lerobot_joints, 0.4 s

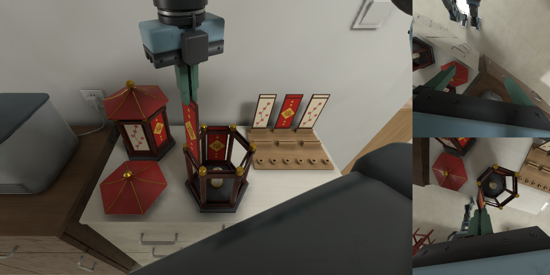R joints 140 30 -102 103 -56 91 63, 387 -112 393, 0 0 -100, 13 -99 0, 4. L joints 124 56 -75 132 -56 105 -97, 270 226 371, 0 0 -100, 0 100 0, 110. Torso joints 502. Base. Head -23 46. Camera 109 -31 579, 64 -27 -72, -39 -92 0
{"right_j1.pos": 140.4, "right_j2.pos": 29.8, "right_j3.pos": -102.4, "right_j4.pos": 103.2, "right_j5.pos": -55.7, "right_j6.pos": 90.7, "right_j7.pos": 62.5, "right_grip.pos": 3, "left_j1.pos": 124.2, "left_j2.pos": 56.1, "left_j3.pos": -74.8, "left_j4.pos": 132.5, "left_j5.pos": -56.4, "left_j6.pos": 105.3, "left_j7.pos": -97.2, "left_grip.pos": 100, "t1.pos": 502.1, "forward.pos": 0.0, "left.pos": 0.0, "turn_left.pos": 0.0, "pan.pos": -22.7, "tilt.pos": 45.7}

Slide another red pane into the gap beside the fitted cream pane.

{"right_j1.pos": 140.0, "right_j2.pos": 30.0, "right_j3.pos": -102.7, "right_j4.pos": 104.1, "right_j5.pos": -56.2, "right_j6.pos": 90.0, "right_j7.pos": 62.9, "right_grip.pos": 0, "left_j1.pos": 124.2, "left_j2.pos": 56.1, "left_j3.pos": -74.7, "left_j4.pos": 132.5, "left_j5.pos": -56.4, "left_j6.pos": 105.3, "left_j7.pos": -97.2, "left_grip.pos": 100, "t1.pos": 502.1, "forward.pos": -0.1, "left.pos": -0.1, "turn_left.pos": 0.0, "pan.pos": -22.6, "tilt.pos": 45.7}
